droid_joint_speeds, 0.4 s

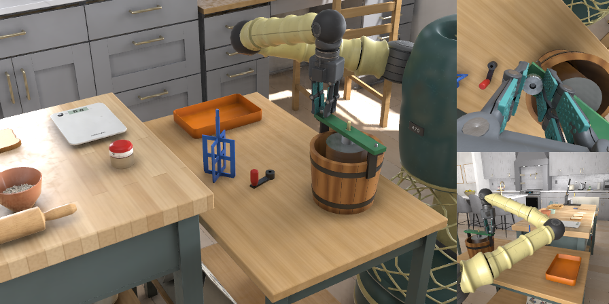R joints 101 33 112 119 112 110 -112, 540 -32 239, 0 -1 -100, -38 92 -1, 24. Torso joints 405. Camera 1530 1201 1010, -42 -76 -50, -87 50 -2

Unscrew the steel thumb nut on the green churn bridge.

[-0.21, -0.08, 0.25, 0.01, -0.08, 0.18, -1.90, 0.86, 0.001]
